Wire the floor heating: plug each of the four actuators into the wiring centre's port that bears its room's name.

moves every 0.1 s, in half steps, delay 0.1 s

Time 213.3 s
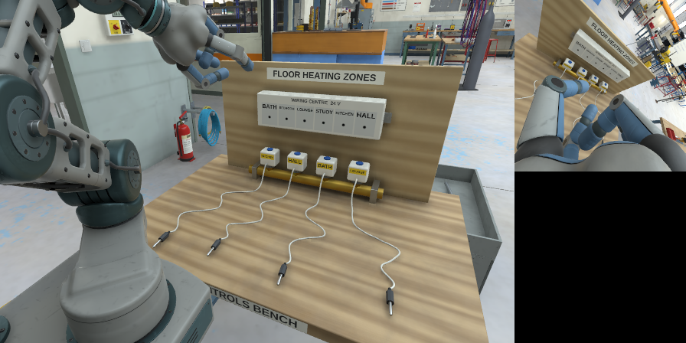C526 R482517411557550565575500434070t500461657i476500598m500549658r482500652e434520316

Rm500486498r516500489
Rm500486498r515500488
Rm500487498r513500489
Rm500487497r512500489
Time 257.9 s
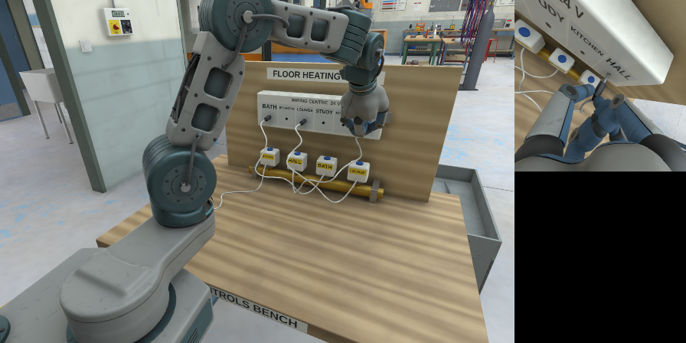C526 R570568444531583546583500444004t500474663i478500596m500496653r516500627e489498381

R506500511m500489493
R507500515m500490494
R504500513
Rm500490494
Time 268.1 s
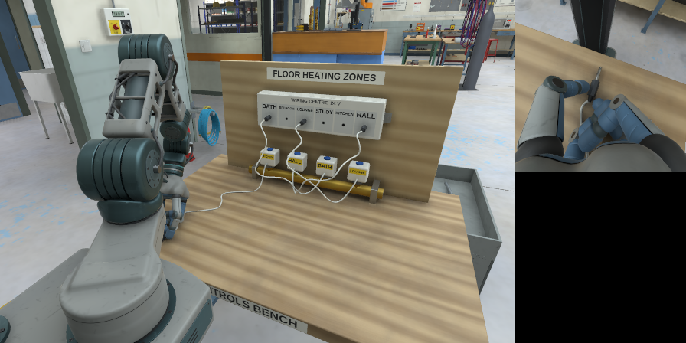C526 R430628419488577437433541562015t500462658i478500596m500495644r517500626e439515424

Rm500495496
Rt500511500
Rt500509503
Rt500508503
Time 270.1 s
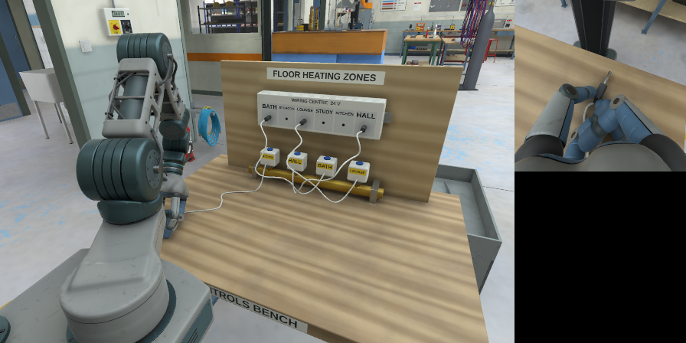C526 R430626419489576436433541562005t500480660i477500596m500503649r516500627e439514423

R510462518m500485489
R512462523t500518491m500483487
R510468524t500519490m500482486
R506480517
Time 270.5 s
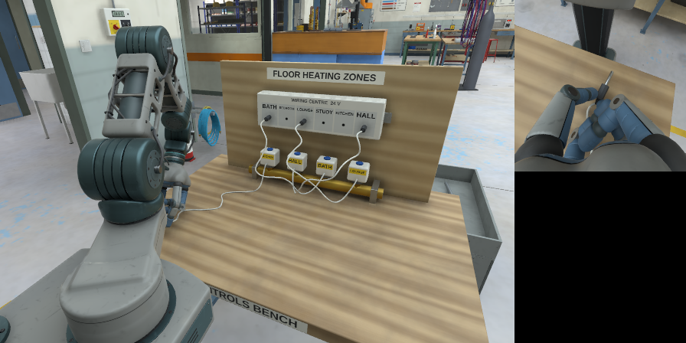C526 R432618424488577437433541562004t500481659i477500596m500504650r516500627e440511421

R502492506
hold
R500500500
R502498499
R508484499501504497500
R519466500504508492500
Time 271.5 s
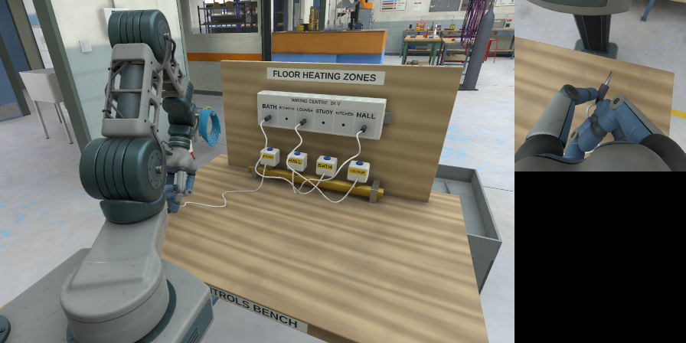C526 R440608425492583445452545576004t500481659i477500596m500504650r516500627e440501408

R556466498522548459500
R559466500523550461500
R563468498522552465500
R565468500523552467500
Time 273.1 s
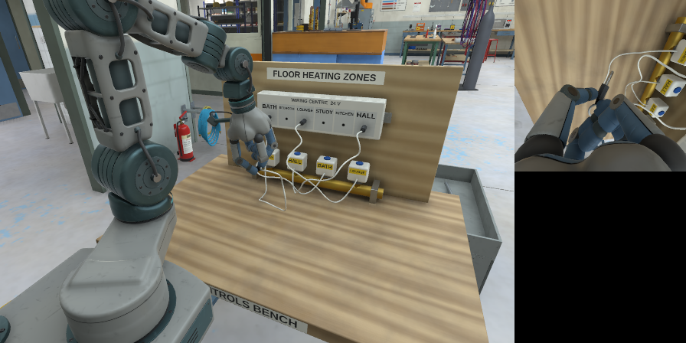C526 R502582428523596514592474528004t500481659i477500596m500504650r516500627e441491371

R579476510541554503500
R579476510540554506500
R580478512537554511500
R579478516536554514500
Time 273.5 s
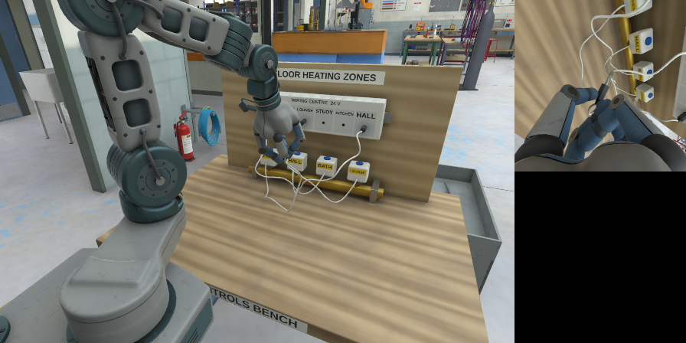C526 R519576431529591530595476482004t500481659i477500596m500504650r516500627e447491372

R587478522533556517500
R595476528527554519500
R598476537520542517500
R595478545512526511500
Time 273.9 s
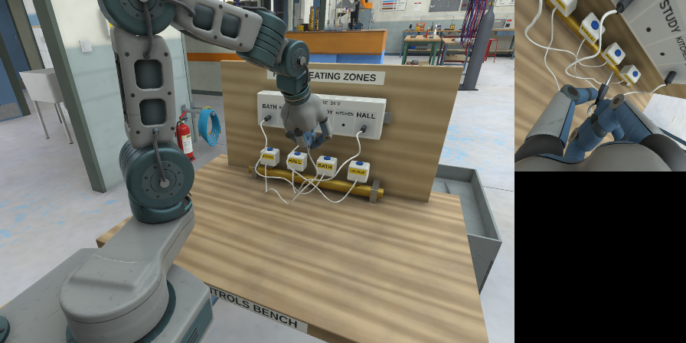C526 R538571436531587537582495443004t500481659i477500596m500504650r516500627e462492377

R572486546506512504500
R547492541
R525496532
R511498520
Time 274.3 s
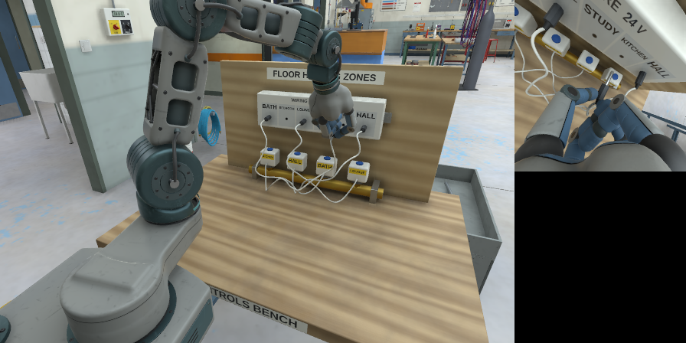C526 R552569445531587538577500436004t500481659i477500596m500504650r516500627e474494383

R504500511
R502500506
hold
hold
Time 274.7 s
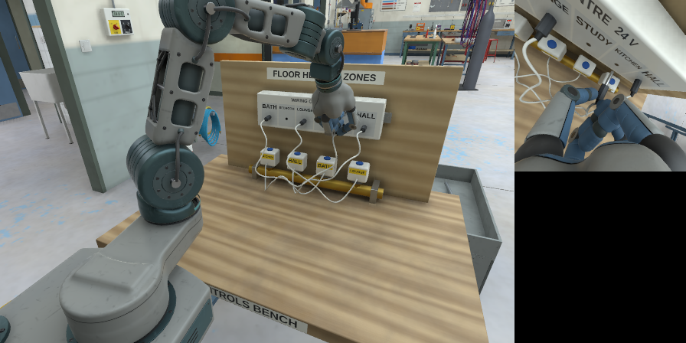C526 R553569447531587538577500436004t500481659i477500596m500504650r516500627e475495383

hold
R504498505
R508496512498498501500
R509496516
R507498516
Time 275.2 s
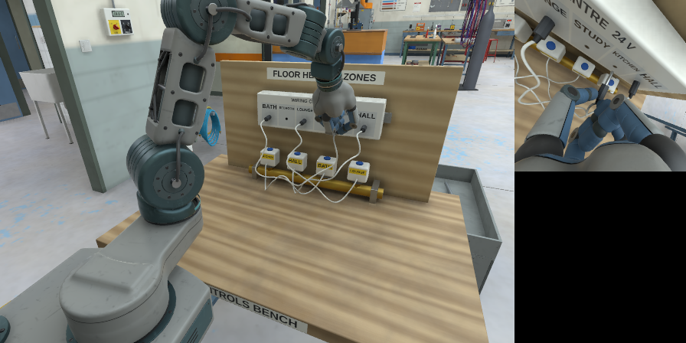C526 R554568449531587538577500437004t500481659i477500596m500504650r516500627e476495384

R507498515
R506500513
R505500509
hold
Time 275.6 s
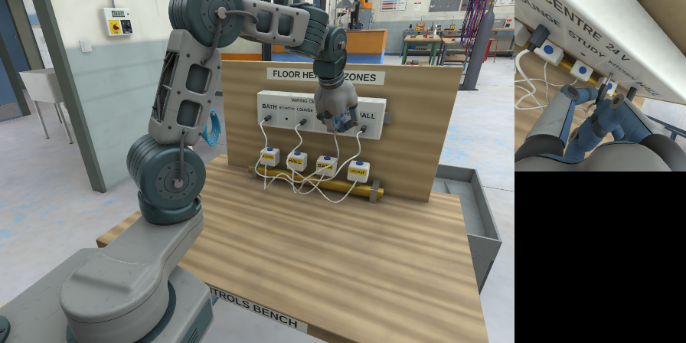C526 R555568452531587537578500437004t500481659i477500596m500504650r516500627e478496386

hold
hold
R503500510t500519490
R508500518t500521489
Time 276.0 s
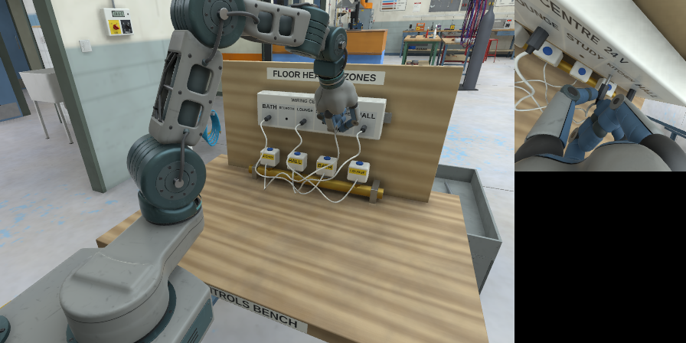C526 R556568453531587538578500437004t500481659i477500596m500504650r516500627e479497387

R511502526t500521488
R511502528t500522488
R511500528502500499500
R514500531t500521488m500480485
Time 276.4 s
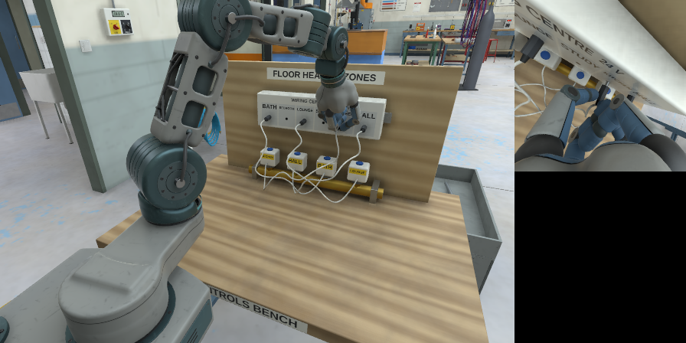C526 R557568457531588537577500437004t500483658i477500596m500506650r516500627e482499389

R512502523
hold
hold
hold
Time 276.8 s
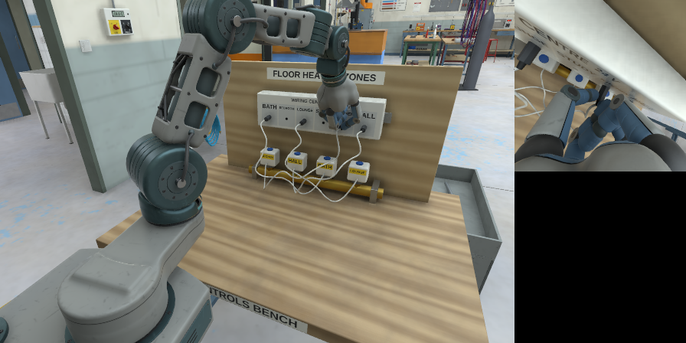C526 R558568458530588537577500437004t500483658i477500596m500506650r516500627e483499390

R505500509
R501500504
R500500500
R499500496
R499500496
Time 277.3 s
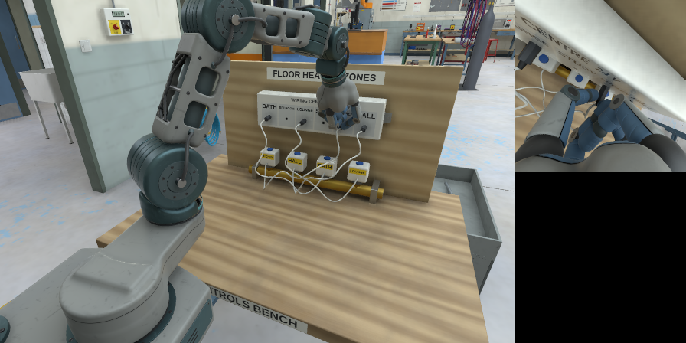C526 R558568457531587538578500437004t500483658i477500596m500506650r516500627e482498389

hold
hold
Rt500491498m500487491
hold
Rt500491497
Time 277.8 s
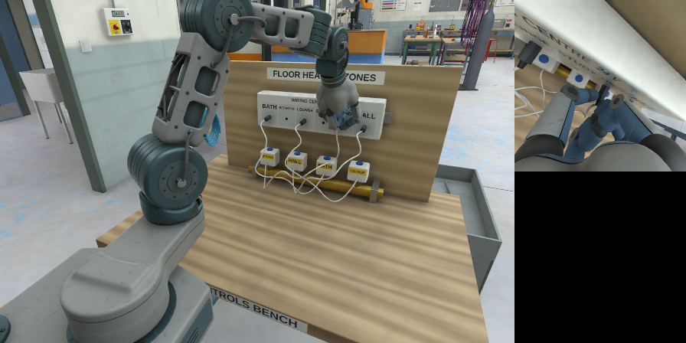C526 R558568457531587538577500437006t500479657i477500596m500503649r516500627e482498389

Rt500491496
Rt500485500m500491493
Rt500487503m500491493
R493500504t500493504m500490492
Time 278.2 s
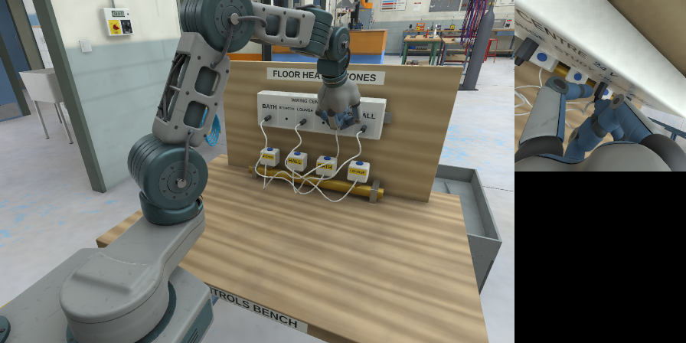C526 R558568456531587538577500436017t500464655i477500596m500499646r516500627e482498389

Rm500490492
Rm500490492
Rm500489491
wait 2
R488486489
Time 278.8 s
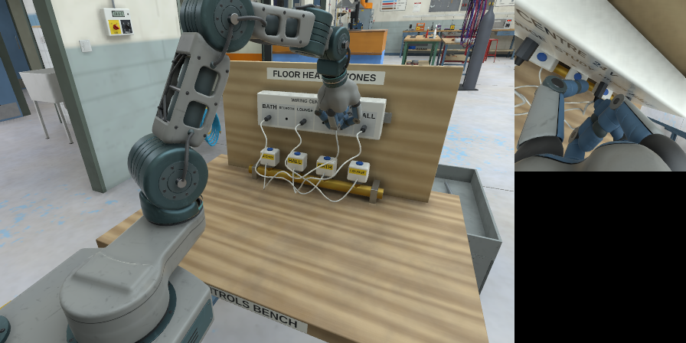C526 R558568456531587538577500436020t500460658i477500596m500499646r516500627e481498389

R482470472
R474454447m500490491
R470448428t500501500
R466450414
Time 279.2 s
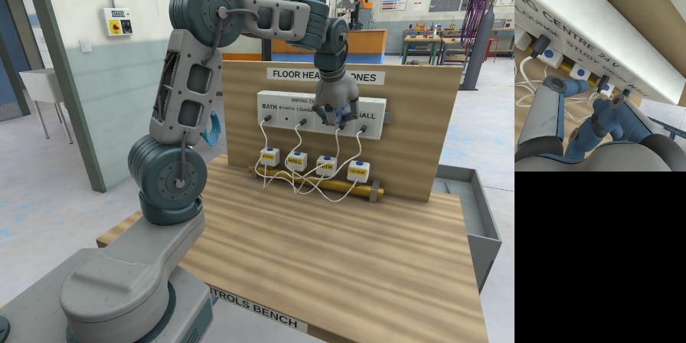C526 R554561449531587538578500437017t500460658i477500596m500496644r516500626e474494382

R462454409m500491492
R461462412
R463470417e444492470
R469478437
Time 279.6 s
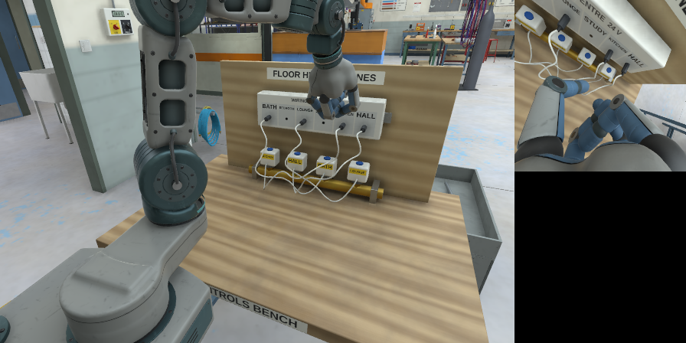C526 R546552430532587538578500437017t500461658i478500596m500496644r516500626e461491372

R476486459
R489494478
hold
hold
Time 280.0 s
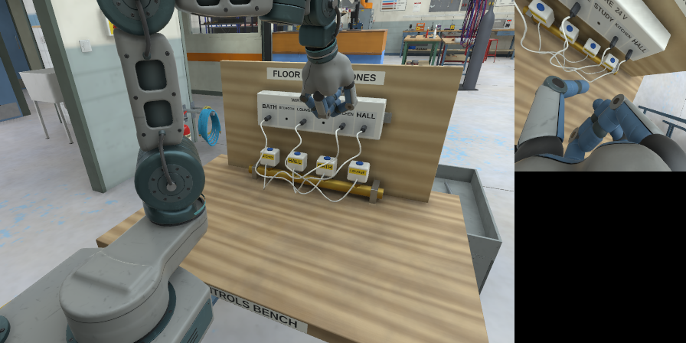C526 R542550423531587538578500437016t500461658i478500596m500496644r516500626e457491371

Rt500500499
hold
hold
hold
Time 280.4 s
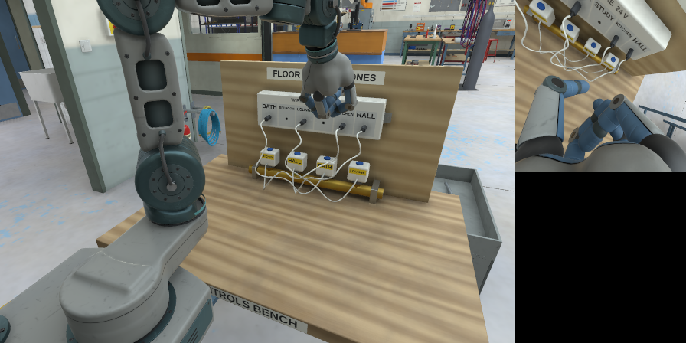C526 R542550423531587538578500437016t500461657i478500596m500496644r516500626e457491371

hold
hold
hold
hold
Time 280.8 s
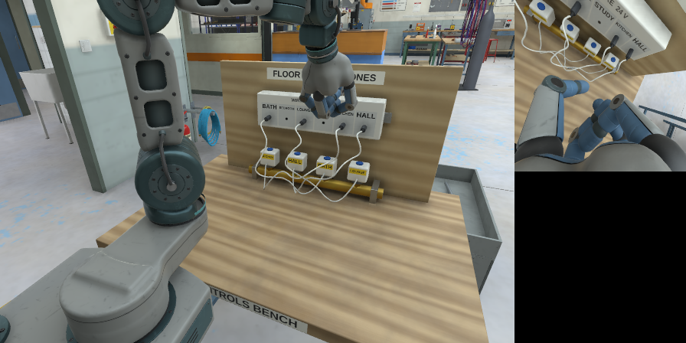C526 R542550423531587538578500437016t500461657i478500596m500496644r516500626e457491371

hold
hold
hold
hold
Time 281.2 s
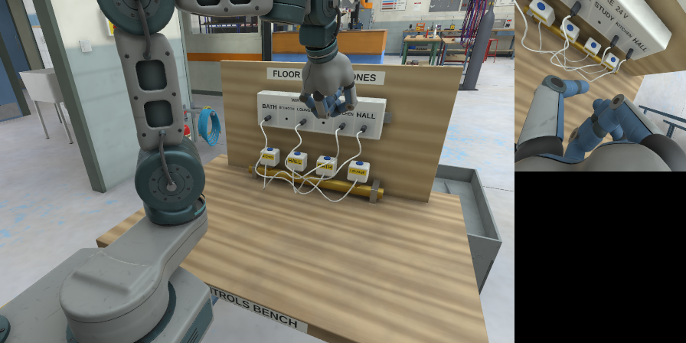C526 R542550423531587538578500437016t500461657i478500596m500496644r516500626e457491371

done
